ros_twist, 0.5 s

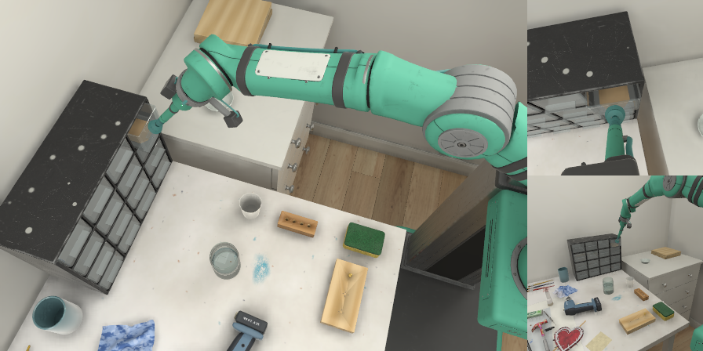R 15 -887 273, 1 -56 -83, -100 0 -1, 40. Camera 431 -496 1056, -43 -14 -89, -31 95 0

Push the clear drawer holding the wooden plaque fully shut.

twist: {linear: {x: 0.000, y: -0.046, z: 0.000}, angular: {x: 0.00, y: 0.00, z: 0.00}}
gripper: {position: 0.040}
